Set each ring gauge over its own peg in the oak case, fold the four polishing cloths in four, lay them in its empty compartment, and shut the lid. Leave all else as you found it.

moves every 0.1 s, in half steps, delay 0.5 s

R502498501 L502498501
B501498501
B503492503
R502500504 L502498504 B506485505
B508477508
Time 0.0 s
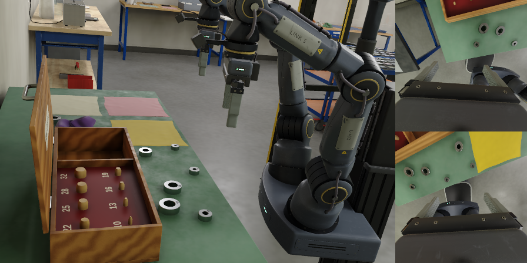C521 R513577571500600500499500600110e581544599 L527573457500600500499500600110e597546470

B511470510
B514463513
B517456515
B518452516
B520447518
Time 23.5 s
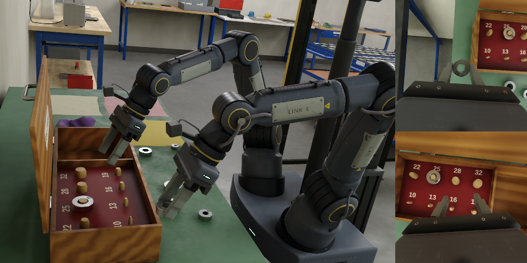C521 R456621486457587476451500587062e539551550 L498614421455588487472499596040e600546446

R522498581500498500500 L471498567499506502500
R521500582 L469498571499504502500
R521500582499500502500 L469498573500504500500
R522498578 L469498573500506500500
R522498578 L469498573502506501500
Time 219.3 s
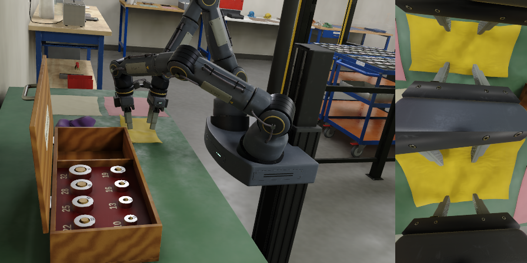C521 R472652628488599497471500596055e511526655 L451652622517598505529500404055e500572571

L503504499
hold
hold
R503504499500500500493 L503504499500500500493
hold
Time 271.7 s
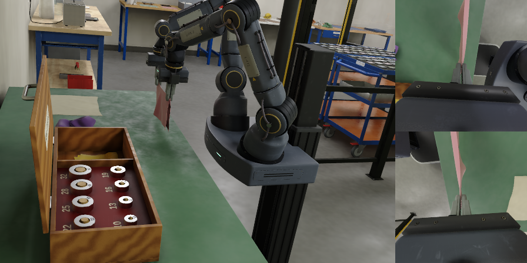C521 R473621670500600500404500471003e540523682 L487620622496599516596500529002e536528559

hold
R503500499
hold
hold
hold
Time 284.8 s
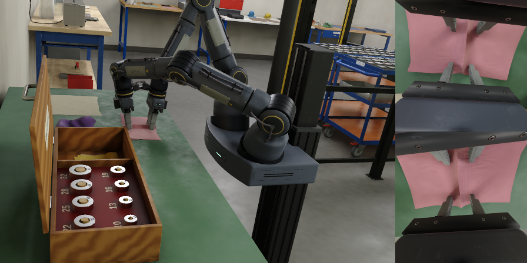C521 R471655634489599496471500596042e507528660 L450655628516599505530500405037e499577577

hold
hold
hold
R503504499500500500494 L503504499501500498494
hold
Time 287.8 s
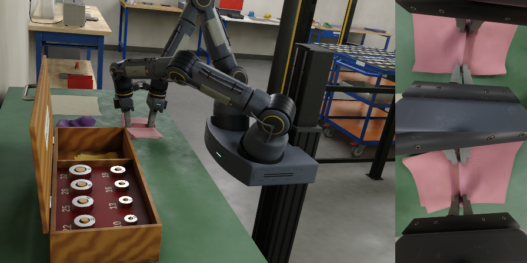C521 R471655634489599496471500596008e507528660 L450655628516598505529500404005e499577577

L501504498
hold
hold
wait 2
R503502499 L503502499
hold
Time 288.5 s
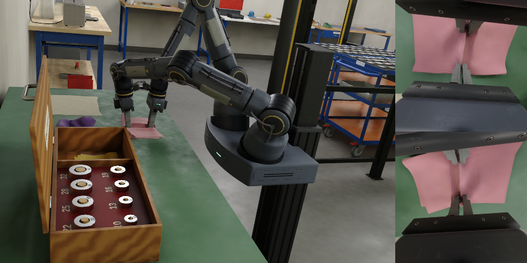C521 R471655634489599496471500596008e507528660 L450655628516598506529501404003e499577577

R503502499500500500497 L501500498500500500508
R504500498
hold
R503500499 L504498498
hold
L501500498
hold
R503500499500500500508
hold
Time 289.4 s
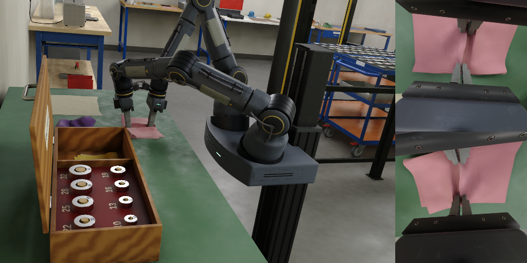C521 R471655633489599496471500596005e507528660 L450655628517598506529500404003e499577577

hold
R503494499 L501494498
R503490499 L501488498
R504484498 L503482499500500500508
R504480498 L503478499
R504476498 L501476498
R503476499 L501476498
R503478499 L503478499
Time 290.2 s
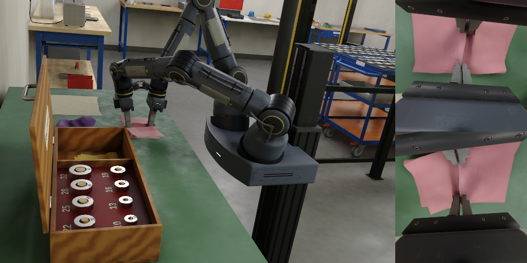C521 R471654634489599496471501596006e507528661 L450655628517598505529500404003e499577577

R503478499 L503478499
R501482498 L501482498
R502486497 L501486498
L503492499
hold
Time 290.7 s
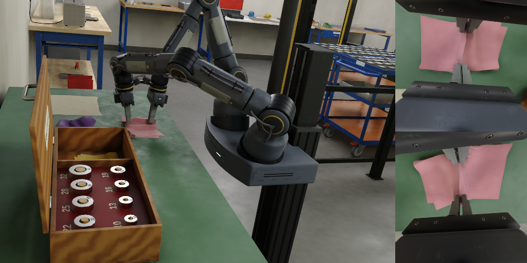C521 R471649634489599496471501596006e512526664 L450649628517598505529500404003e500574577

hold
hold
hold
hold
hold
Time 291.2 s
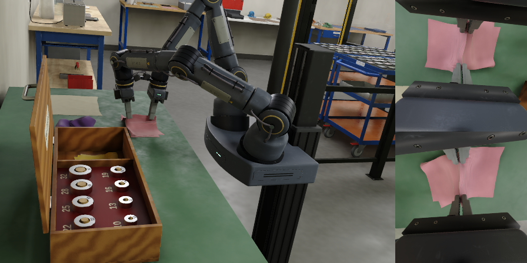C521 R471646633489599496471500596006e515525666 L450646628517598505529500404003e500573577

R504500501
hold
R503498499
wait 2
R503492499500504500500 L501492498499504502500
R503486499500508500500 L501486498499508502500
R504480498 L501478498
R504476498 L501474498500502500500
R503470499 L503470499
R503468499 L503468499
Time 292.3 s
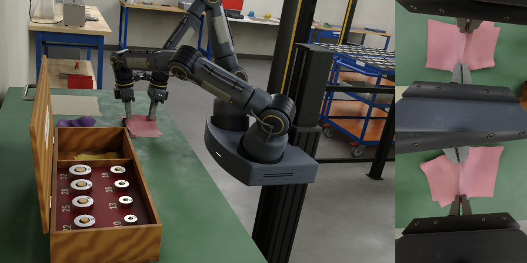C521 R471646634489599496471501596006e515525666 L450646628517598505529500404003e500573577

R503464499 L502464497
R504462498 L502460497
R504458498 L501458498
R503456499 L503456499
R502454501500498500500 L502454497502496501500
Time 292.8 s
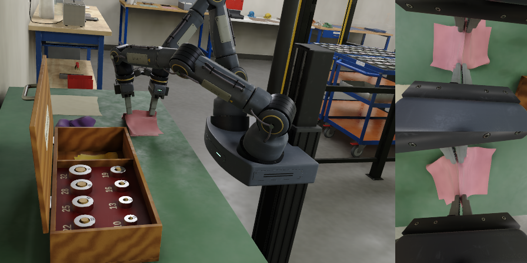C521 R471641634489599496475501597006e519524669 L450641628517598504526500403003e501571578

R502454501500494500500 L503454495500494500500
R502454501500490500500 L503454495500490500500
R501454503500488500500 L503454495500488500500
R501454503502488501500 L505454493500488500500
R502456501502486501500 L505456493499486502500
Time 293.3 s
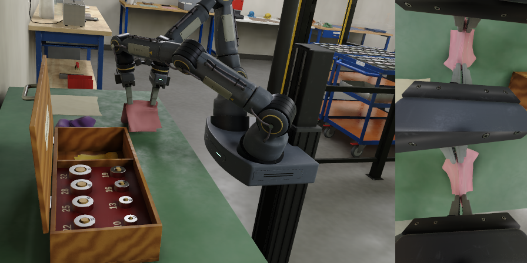C521 R471630634488599496475501597006e527523674 L450629628517598504526500403003e503568578

R502458497500484500500 L506458487499484502500
R505460493500482500500 L507458478500482500500
R505462489500480500500 L512462472500480500500
R506466485500478500500 L513466470500478500500
R506470480500478500500 L514470466500478500500
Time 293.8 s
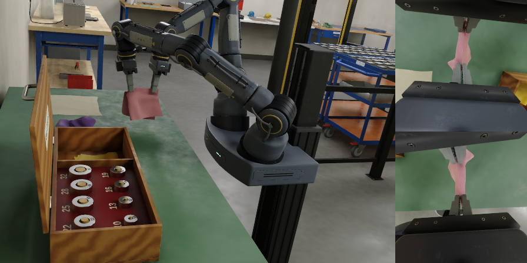C521 R471617635488599495466500594006e534522679 L451617627516598506535500406003e505563578

R506474477500476500500 L516474462500476500500
R507480476500476500500 L517478461500476500500
R508484471500474500500 L518482456500476500500
R507490468500474500500 L520490453499474502500
R507496466500472500500 L521496451499472502500
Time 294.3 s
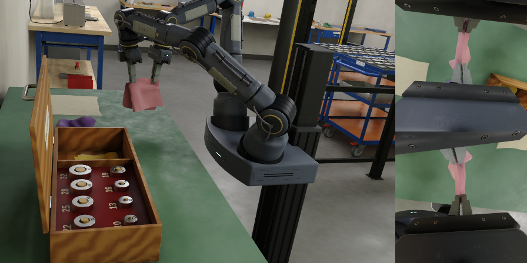C521 R471607633489599493450500586006e537523681 L453607622515599509551500414003e508556572

R508498464500472500500 L523498448500472500500
R507498461499472502500 L522498447500472500500
R501500457499472502500 L518498445500472500500
R496500453500472500500 L513498441500472500500
R489498449500470500500 L507498437500472500500
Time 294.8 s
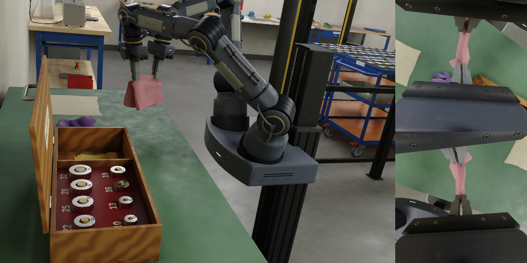C521 R472602627491599491433500574006e535522680 L456602612512599511568500426003e515546560

R484498445499470502500 L504498435500470500500
R481500443499472502500 L501498435499472502500
R477500441501472503500 L496498432498472503500
R472498438501472506500 L491498431499472504500
R470498438500472507500 L489498432501472506500
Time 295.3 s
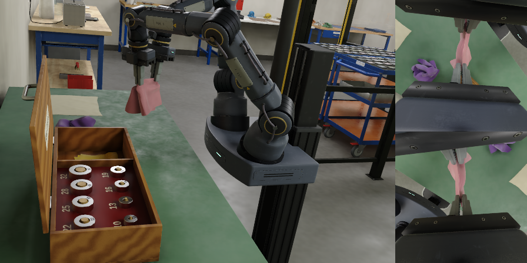C521 R472602615494599489414500551006e529522674 L462602596508599514586500450003e524538547

R466498436500472507500 L487498430501472506500
R463498434500474507500 L484498431500474507500
R462500435500476507500e464516444 L479498432499476509500
R459500436499476509500 L478498434499476509500
R458498435499478512500 L475498434499476509500
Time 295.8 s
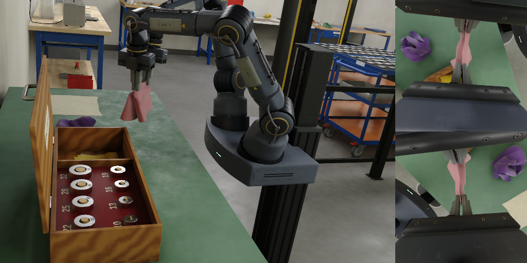C521 R466602598495599488403498525005e518523663 L460602578502599515597502475003e531535538

R458498437499480512500 L472500438499480512500
R457498439498480511500 L472500438499480512500
R457498439497480512500 L473498440498480511500
R457498442497482512500 L471496444498482511500
R460498446498486511500 L468498447498486511500
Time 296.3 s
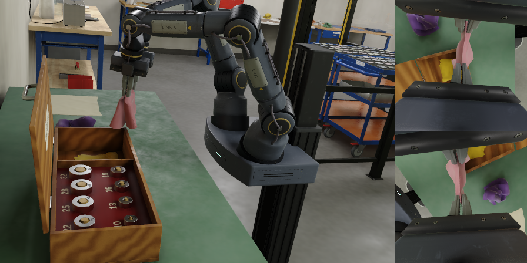C521 R455602580492599486400492500005e508528649 L455601559491598515600509500003e536533532

R460498448498488511500 L471500451498486511500
R461498451497488512500 L471500454498488511500
R465498459495490511500 L473498458496490509500
R467498460496492509500 L474496460496492509500
R470500465497496508500 L475498466496496509500
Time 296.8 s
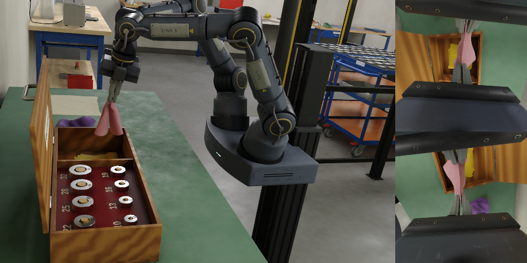C521 R444602564486598483403483483005e499535635 L448602543480597512597518517003e537534528

R475500469499498509500 L475500469497498508500
R479498474499500509500 L476498474498498506500
R480498479498500506500 L480496479498500506500
R483498489498500503500 L485498487498500506500
R486498495498500503500 L487498494
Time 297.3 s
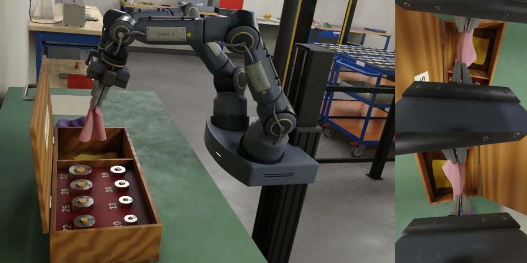C521 R433602549478595478408473473005e494544624 L439601529469595506592528528002e535537526

R493498500 L493498500499500502500
hold
hold
hold
hold
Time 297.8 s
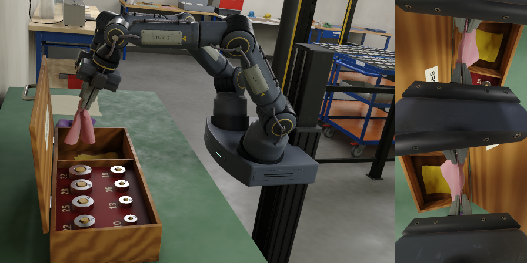C521 R426602542473594477410467472005e492551616 L432602521464593504590534528002e532540524

R502498504
R501498506 L501498506
hold
R501498506 L502498504
hold
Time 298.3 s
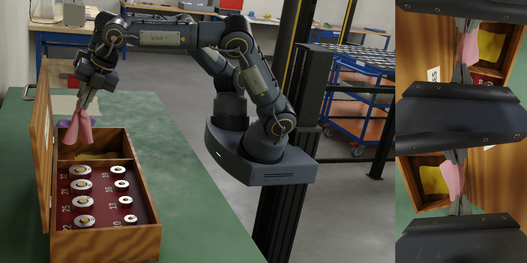C521 R425602541472593476410466473005e492552616 L431602521463593504590534528002e531540524

hold
hold
hold
hold
hold
